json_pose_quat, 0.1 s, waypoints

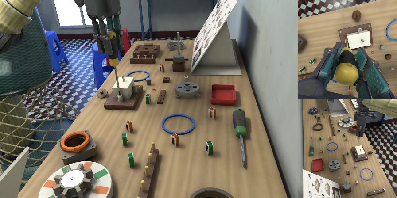R 544 -640 206, 2 -1 -100, 75 66 1, 31. Camera 562 -1341 423, 10 86 -51, 98 -16 -8
{"arm": {"position": [0.544, -0.640, 0.206], "rotation": [0.009, 0.414, 0.910, 0.000], "gripper": 0.031}}

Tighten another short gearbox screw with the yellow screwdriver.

{"arm": {"position": [0.546, -0.639, 0.202], "rotation": [0.005, 0.590, 0.807, 0.003], "gripper": 0.021}}
